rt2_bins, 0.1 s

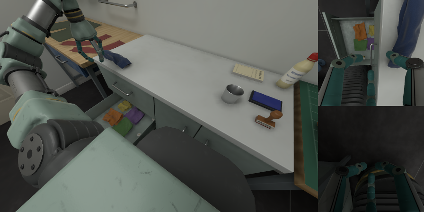R 132 -418 -20, 0 0 -100, -87 50 0, 24, tips 0 -20 147, 18 10 146, -17 10 147. L 338 590 496, 5 -3 -100, 90 42 4, 57, tips 0 49 147, 26 -15 147, -26 -15 147. Base. Head 34 52. Camera 84 43 762, 51 35 -79, 57 -82 0

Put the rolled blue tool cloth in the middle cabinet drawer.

0 128 128 128 128 128 128 212 128 128 128 128 128 128 128 128 128 135 130 129 129 129 116 154 128 128 128 128 128 128 128 128 128 128 128 128 128 128
